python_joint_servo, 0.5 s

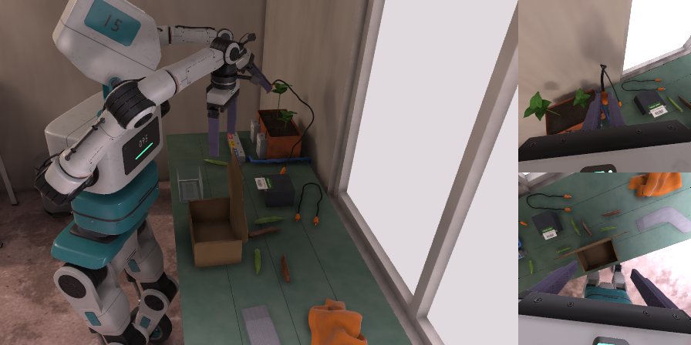R joints 140 -2 -101 69 -39 98 -110, 367 64 430, 0 0 -100, 0 -100 0, 128. L joints 48 135 -52 101 131 -47 163, 345 646 369, 68 14 -72, 21 -98 0, 14. Torso joints 375. Base. Camera 750 -995 1052, -21 81 -54, 96 28 6
right.servo_j([2.440, -0.040, -1.759, 1.198, -0.688, 1.708, -1.925])
right.gripper.move(0.128)
left.servo_j([0.831, 2.363, -0.905, 1.768, 2.287, -0.815, 2.842])
left.gripper.move(0.014)
torso.move(0.375)
base.move(0.000, 0.000, 0.000)

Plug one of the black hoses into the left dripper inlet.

right.servo_j([2.440, -0.041, -1.758, 1.197, -0.687, 1.709, -1.924])
left.servo_j([0.978, 2.394, -1.295, 1.802, 2.248, -0.688, 2.674])
left.gripper.move(0.000)
